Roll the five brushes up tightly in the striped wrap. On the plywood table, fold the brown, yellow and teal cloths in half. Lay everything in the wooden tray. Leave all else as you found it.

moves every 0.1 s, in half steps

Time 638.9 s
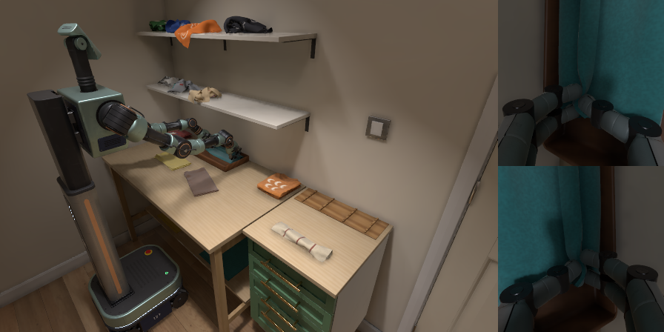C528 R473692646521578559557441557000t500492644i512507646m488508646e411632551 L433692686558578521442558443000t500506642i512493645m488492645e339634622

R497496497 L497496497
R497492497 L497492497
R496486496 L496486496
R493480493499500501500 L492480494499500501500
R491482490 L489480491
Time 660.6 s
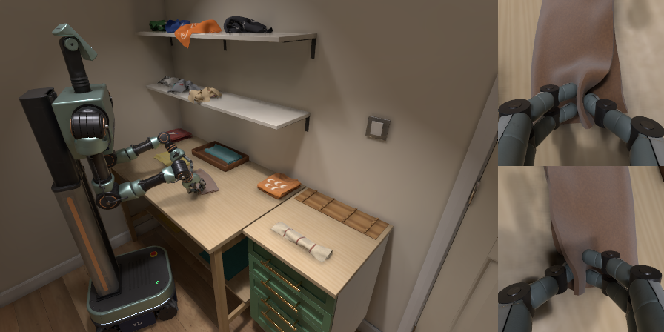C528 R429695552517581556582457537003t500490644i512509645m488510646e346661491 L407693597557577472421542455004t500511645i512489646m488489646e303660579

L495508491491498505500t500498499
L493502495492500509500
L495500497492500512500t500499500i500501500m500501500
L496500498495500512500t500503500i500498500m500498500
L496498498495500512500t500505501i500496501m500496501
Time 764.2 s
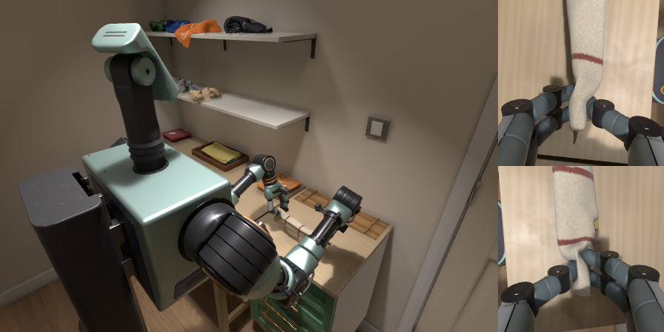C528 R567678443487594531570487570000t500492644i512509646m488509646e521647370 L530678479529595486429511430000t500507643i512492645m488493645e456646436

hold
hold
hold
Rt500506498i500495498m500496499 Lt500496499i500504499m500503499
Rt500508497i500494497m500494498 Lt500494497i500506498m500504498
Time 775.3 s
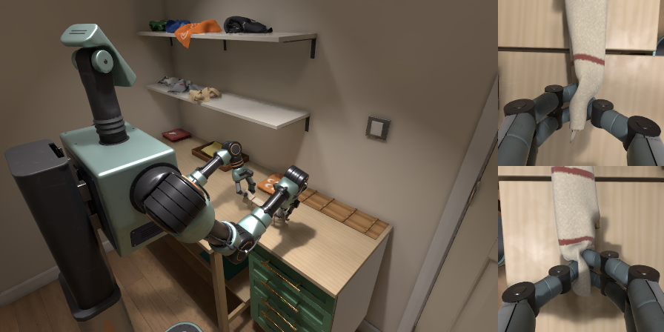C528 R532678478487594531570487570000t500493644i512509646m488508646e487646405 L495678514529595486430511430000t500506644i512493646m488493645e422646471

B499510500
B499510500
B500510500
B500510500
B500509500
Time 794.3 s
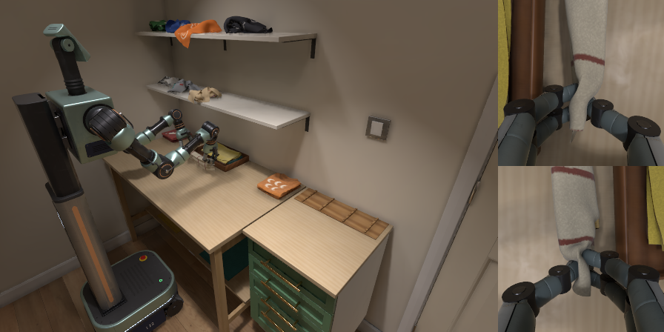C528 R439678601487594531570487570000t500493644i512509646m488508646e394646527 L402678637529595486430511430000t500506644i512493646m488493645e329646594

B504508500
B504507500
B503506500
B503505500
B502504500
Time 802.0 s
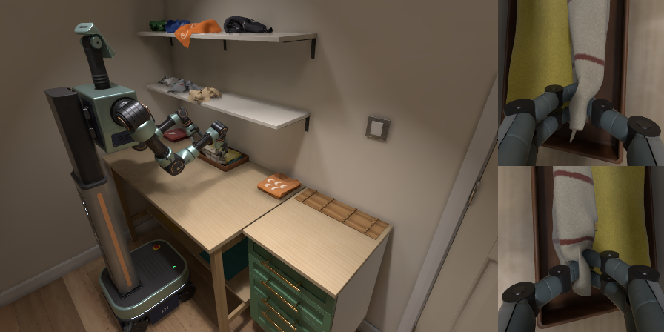C528 R453679628496587549567466566000t500493644i512509646m488508646e401652545 L416680664548588495433533433000t500506644i512493646m488493645e333652614

R511496509 L512496511
R511498509 L512496511
R511498509 L511498509
R511498509499500499500 L511498509
R509500510 L509500510499502501500
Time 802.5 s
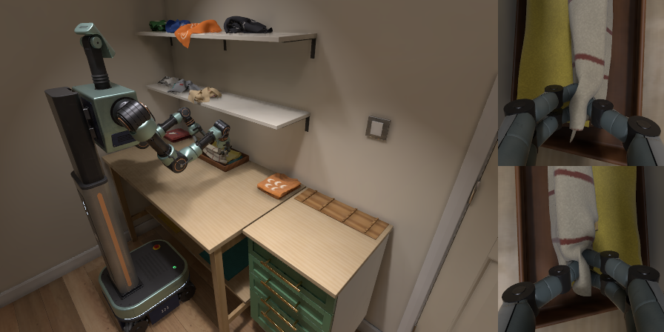C528 R457680631496587549566466567000t500493644i512509646m488508646e405650547 L420680668548588495433532433000t500506644i512493646m488493645e336650618

R509502510497500503500 L508504509497500503500
R507508507494502502500 L507506507498500504500
R504508504493502504500 L504508504498500507500
R500508500491500505500 L501508501495498510500
R496508496490500506500 L496508496494498511500
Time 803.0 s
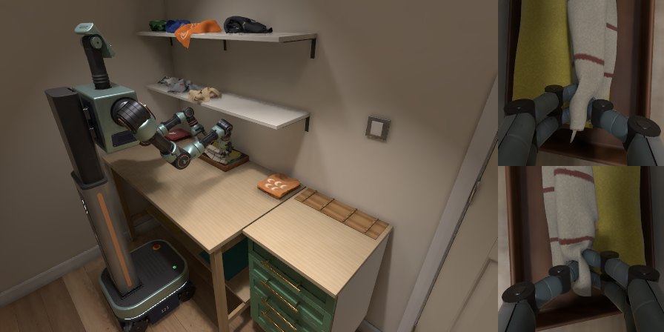C528 R458682633493590543568473568000t500493644i512509646m488508646e408647551 L421682669542590492432525432000t500506644i512493646m488493645e339647621

R492506491490502506500 L492506491492500509500
R488504489491502508500 L489504488492500509500
R488502489491500508500 L488504487492500509500
R489502488491500508500 L489506488492500509500
R489504488491500508500 L489506488492500509500
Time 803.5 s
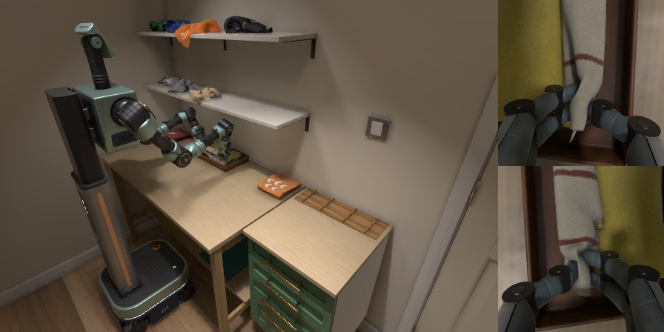C528 R455684630487593535570484569000t500493644i512509646m488508646e410645552 L419684666534593485430514430000t500506644i512493646m488493645e341646622

R488506489491500508500 L489506491492500509500
R489506491493500507500 L488506489493500507500
R491506490491500508500 L489508491493500507500
R491506490492500509500 L491510490491500508500
R492506491492500509500 L492508491490500509500
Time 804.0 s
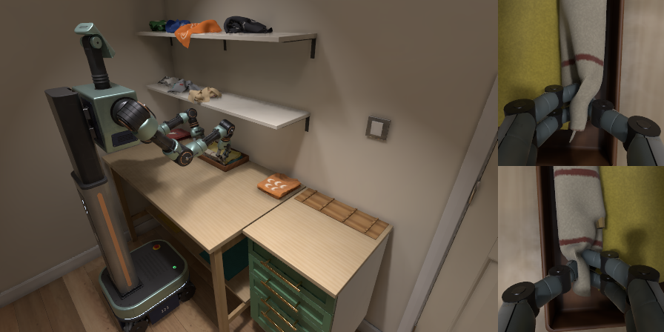C528 R453686627479594528571495570000t500493644i512509646m488508646e411644553 L416687664526594478429503430000t500506644i512493646m488493645e342645624

R493508493491500508500 L493508493491500511500
R496506496493500507500 L495506497494500508500
R496502498496500504500 L496504496496500504500
hold
R497498497
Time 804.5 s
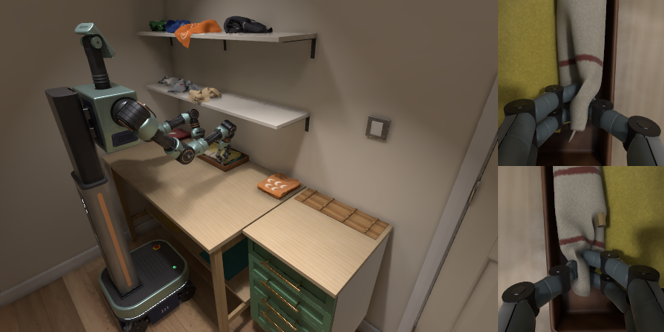C528 R452688627475594523571502570000t500493644i512509646m488508646e413642555 L415689663522594473429496430000t500506644i512493646m488493645e343643626

hold
hold
hold
hold
hold
hold
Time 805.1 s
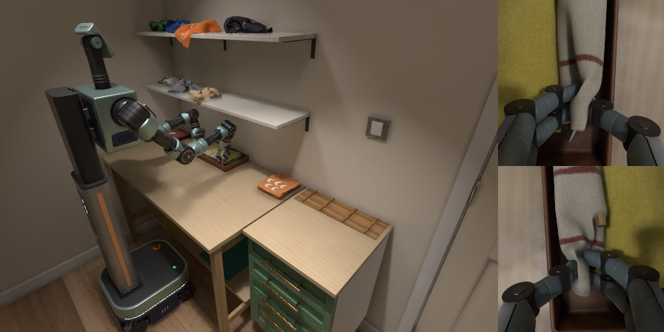C528 R452688627475594523571502570000t500493644i512509646m488508646e413642555 L415689663522594473429496430000t500506644i512493646m488493645e343643626

hold
hold
hold
hold
hold
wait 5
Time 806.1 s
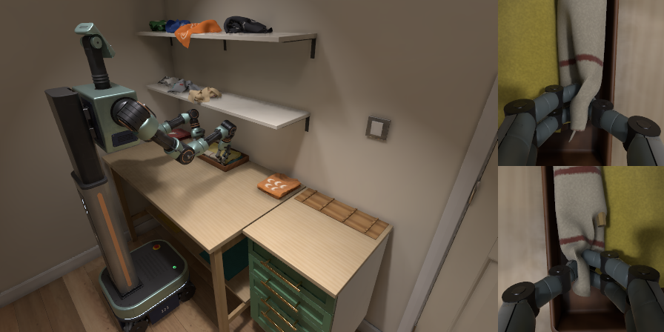C528 R452688627475594523571502570000t500493644i512509646m488508646e413642555 L415689663522594473429496430000t500506644i512493646m488493645e343643626

R496498498500500503500 L496500498499500501500
R495500497498500504500 L495500497497500503500
R495502494496500504500 L495502494497500503500
R495502494496500504500 L495502494496500504500
R496502496496498504500 L495504494494500505500
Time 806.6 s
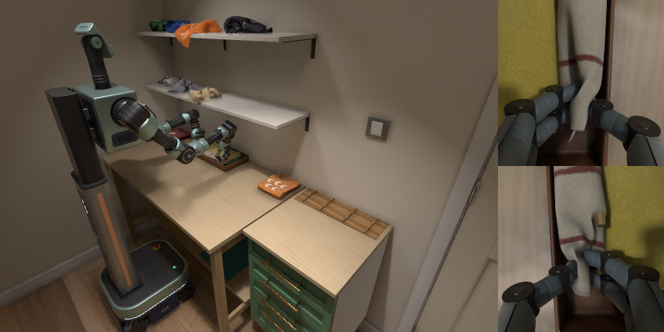C528 R451689626472594520571506570000t500493644i512509646m488508646e414642555 L414689662519594470429492430000t500506644i512493645m488493645e343642627

R497504497496498504500 L497504497497500505500
R497504497494500502500 L497506497497500505500
R497504497494500502500 L497506497497500505500
R497506497494500502500 L497506497497500505500
R499504499 L499504499
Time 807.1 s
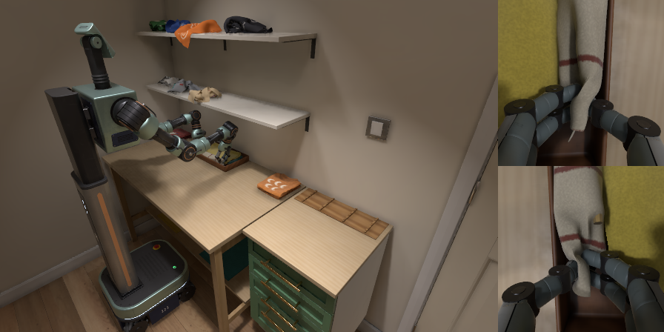C528 R451691625469594515570512570000t500493644i512509646m488508646e416640557 L414691662514593467430486430000t500507644i512493645m488493645e345640628

R499500499499500501500 L499502499
R499498499 Lt500492496i500506497m500506498
Lt500490495i500508496m500508497
Lt500488494i500509496m500510496
L499500499t500486493i500511495m500511495
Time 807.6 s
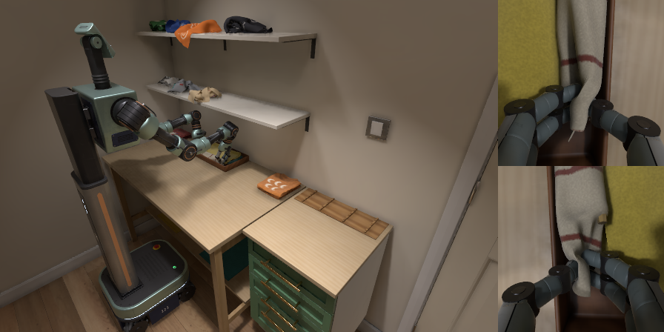C528 R451691625469594515570512570000t500493644i512509646m488508646e416639557 L414691662514594468430487430000t500506644i512494645m488493645e345640628

Lt500484491i500513494m500513494
Lt500482489i500514493m500514493
hold
Lt500482490
hold
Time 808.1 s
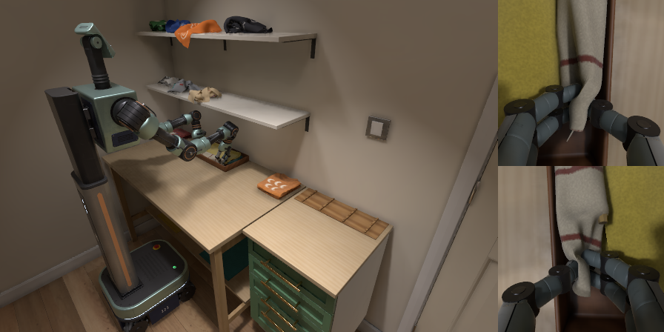C528 R451691625469594515570512570000t500493644i512509646m488508646e416639557 L414692662514594468430487430000t500506643i512494645m488493645e345640628

hold
R497498500501500499500
R497498500503500497500 L499498499503500497500
R500498500505500493500t500506497i500495498m500495498 L500498500507500493500t500487493i500511495m500511495
R501496501508500491500t500499500i500499500m500499500 L501498499509500492500t500497498i500502499m500502499
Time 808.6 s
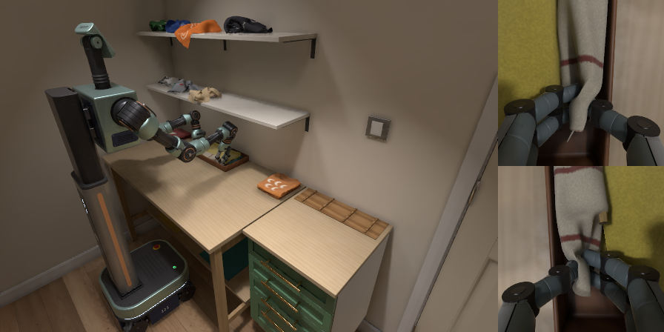C528 R451691626472594518571508570000t500493644i512509646m488508646e415640556 L414692662517594471429491430000t500506643i512494645m488493645e344641627

R500496500510500491500t500495501i500503501m500503501 L501496501510500491500t500506501i500496501m500496501
R500496500510500491500t500493501i500504501m500505501 L501494501512500489500t500508502i500493502m500493502
R500494500508500491500t500492501i500506500m500506501 L501494501509500489500t500510503i500491502m500492502
R501494501506500492500t500496500i500504500m500504500 L500494500508500491500t500507502i500494501m500491502
R500494500507500493500t500497500i500504500m500503500 L501492501507500493500i500496500m500491501
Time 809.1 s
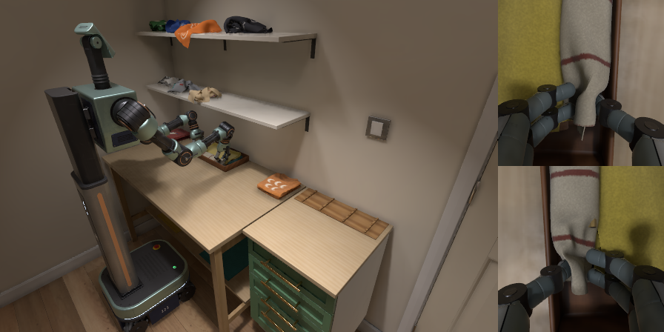C528 R452690626479595525571497571012t500485645i512514647m488514647e411644553 L415690663525594479429503429013t500516646i512486647m488487646e341646623

R501494499507500493500t500497500i500503500m500503500 L500494500507500493500t500502500i500497500m500491501
R501494499506500495500i500503500m500503500 L500492500506500495500t500502500m500491501
R500494500504500496500t500497500i500503500m500503500 L500492500504500496500t500503500i500497500m500494501
R501490501503500497500t500497500i500503500m500503500 L501490501504500496500i500497500m500499500
R501490499502500496500t500497500i500503500m500503500 L500490500t500503500i500497500
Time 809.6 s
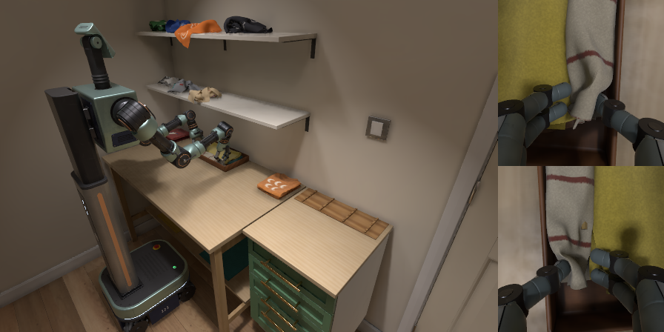C528 R452688627483594529570491570020t500481645i512518647m488518647e409646552 L415689664529594484430510430022t500520646i512482647m488478647e340647621

R500490497503500495500t500497500i500503500m500504500 L500490500503500497500t500503500i500497500
R499490499504500496500t500497500i500503500 L500488500503500495500i500497500m500500499
R499488499504500496500t500497500i500504500m500504500 L497486500503500495500t500503500i500497500m500498500
R500486497504500496500t500497500 L496486498504500496500m500498500
R500484497507500496500t500497500i500503500m500504500 L496484498505500493500t500503499i500497500m500497500
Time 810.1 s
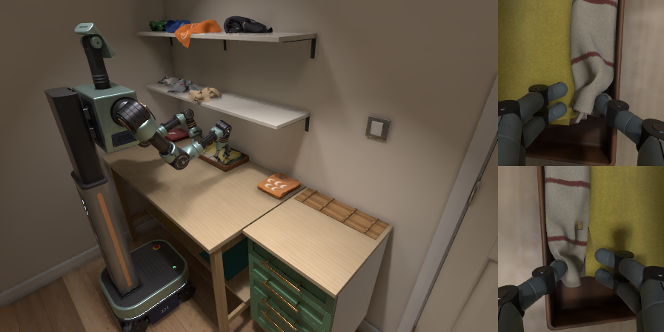C528 R453686627487594533570486570028t500477645i512522647m488522647e407647551 L415686664533594487430514430028t500523646i512478647m488478647e339648619

R499482496509500495500t500497500i500503500 L496482498506500492500
R498484494509500495500t500497500i500503500m500503500 L494482500506502492500t500503500i500497500m500497500
R499484496509498495500t500497500i500503500m500503500 L496484498505502490500t500503500i500497500m500497500
R499482496509498495500 L496482498505500490500t500503500i500497500m500497500
R499484496509500495500i500502500m500502500 L496482498505500490500
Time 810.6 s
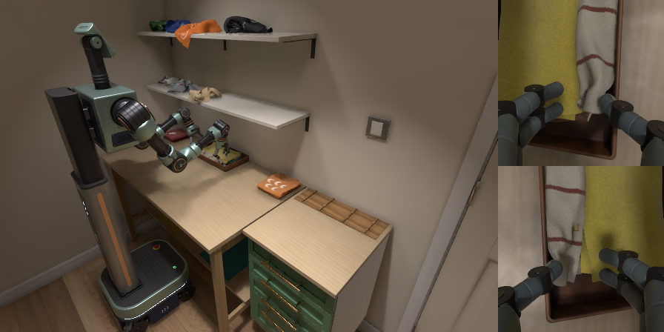C528 R453681626491591541569476569037t500472645i512526647m488527647e404650548 L415681664541591491431525432037t500528645i512474647m488474647e335651617

R499486496507500496500t500499500 L496486498505500493500i500498500
Lt500501500m500499500
R499496499501500499500 L499496499
hold
hold
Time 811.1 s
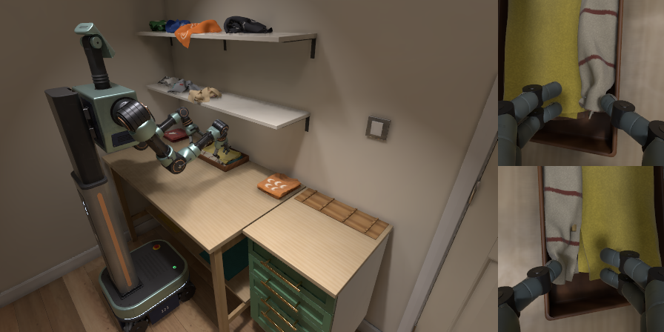C528 R453680626493590543568473568038t500472646i512527647m488527647e403651546 L414680664543590493432527432039t500529645i512472647m488473647e334652616

R498496494504500499500t500499500i500501500m500501500 L495496497502502496500t500501500i500499500m500499500
R495494488509498498500t500496500i500504500m500504500 L490494495502502490500t500504500i500497500m500496500
R493492480514496495500 L481492493504502483500
R492488473520496493500 L472488493507504478500i500496500m500496500
R491486468523496493500t500496500i500504500m500504500 L468486491507504478500t500504500i500496500m500496500
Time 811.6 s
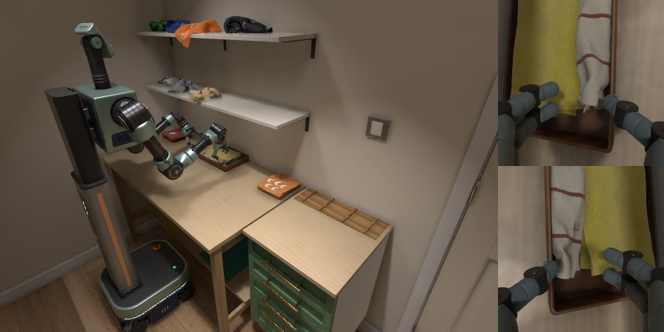C528 R452678621496584554565461565046t500468646i512531647m488531647e401655539 L410678663555583495435539435046t500532645i512469647m488469647e326655614

R489488467522496494500t500496500i500504500m500504500 L468486488507504481500i500496500
R489488467516496497500t500495500i500505500m500505500 L468488488505504485500t500505500i500495500m500495500
R489488467511496498500 L467488490502504487500
R489488467510498499500t500495500i500505500m500505500 L465488491500504492500t500505500i500495500m500495500
R489488464507498499500 L464488489499502493500
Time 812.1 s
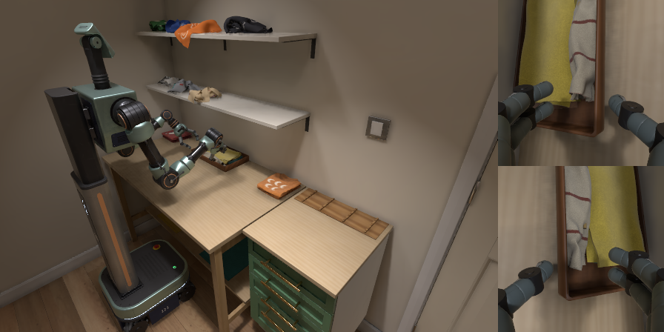C528 R449675613496576564562451562058t500462646i512537647m488537647e399659524 L401674660564577496438548438058t500538645i512463647m488463647e311659612

R489486461506498500500t500495500i500505500m500505500 L464488489499502493500t500505500i500495500m500495500
R488486460506498500500 L462488488500502494500
R488488460506498500500t500495500i500506500m500506500 L460486488500502494500t500505500i500494500m500494500
R488488460506498500500i500504500m500504500 L460486488500502494500i500496500m500496500
R487488458504498499500t500494500i500506500m500506500 L458488489t500506500i500494500m500494500
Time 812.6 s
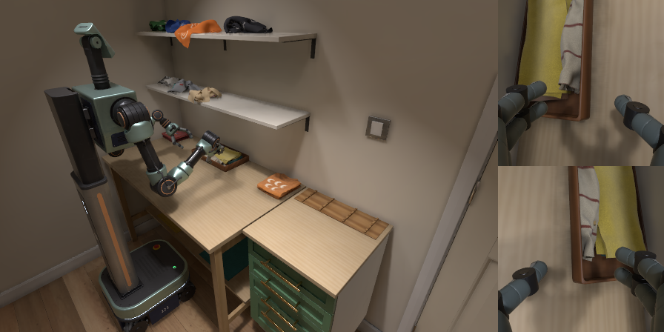C528 R446671602495573568561448560070t500456646i512543647m488543647e401660509 L391671657568573495440552439071t500544645i512457647m488457647e296659614

R487486458503498500500t500496500i500504500m500504500 L457486488500502497500t500504500i500496500m500496500
R487486455503498500500t500494500i500506500m500506500 L454486487500502497500t500506500i500494500m500494500
R487488455t500496500m500504500 L455488486500502497500t500504500m500496500
R489490467i500504500m500504500 L468490488t500504500m500496500
R493492480t500498500 L479492492m500498500
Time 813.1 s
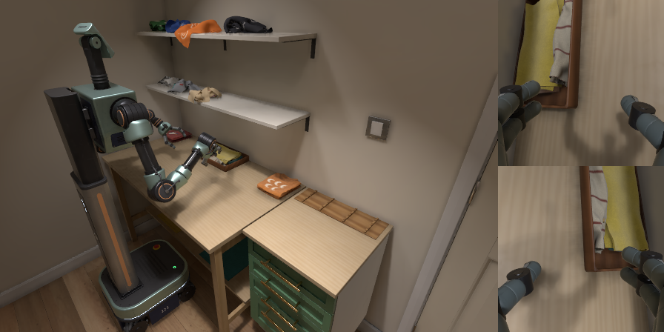C528 R443668592495572569560447560083t500449646i512550647m488550647e405656491 L381668654569572494440553440083t500551645i512451647m488450647e278655619

hold
R497500497
R499500499
L499498499
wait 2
L497498500
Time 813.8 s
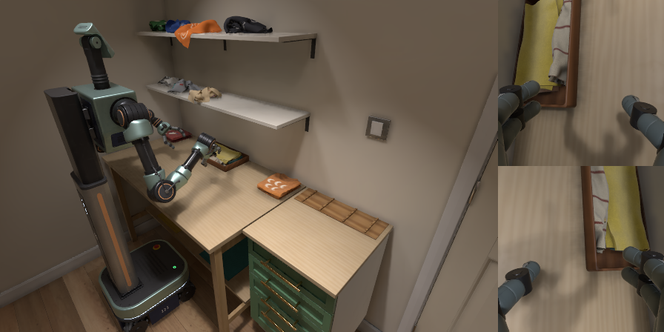C528 R443668591494572569560447560085t500448646i512550647m488550647e405655489 L380668654569572494440553440084t500552645i512450647m488450647e276654620

L496500501
hold
hold
hold
hold
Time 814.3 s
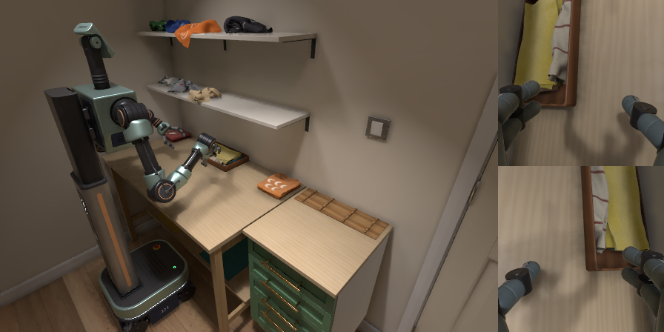C528 R443668591494572569560447560085t500448646i512550647m488550647e405655489 L380669655569572494440553440084t500552645i512450647m488450647e275654620

hold
hold
hold
hold
hold
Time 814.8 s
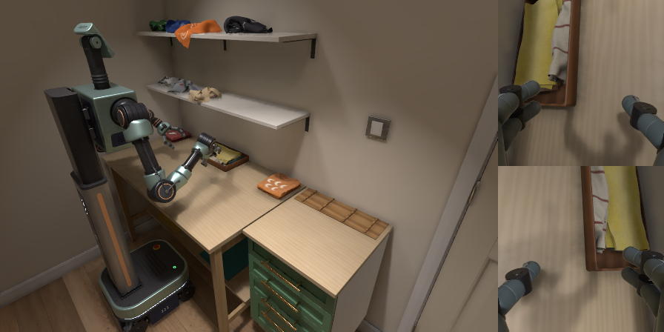C528 R443668591494572569560447560085t500448646i512550647m488550647e405655489 L380669655569572494440553440084t500552645i512450647m488450647e275654620

done
